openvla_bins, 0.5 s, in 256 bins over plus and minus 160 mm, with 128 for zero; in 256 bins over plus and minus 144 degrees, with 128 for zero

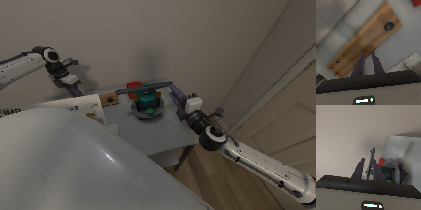R 66 -67 488, -37 -64 67, 4 71 70, 30. L -455 -31 623, 1 67 74, 95 22 -21, 28. Base. Head 35 48. Camera 1364, 0 -67 -74

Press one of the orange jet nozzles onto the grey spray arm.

116 119 153 129 128 129 60 121 135 137 128 127 127 56 128 128 128 128 128
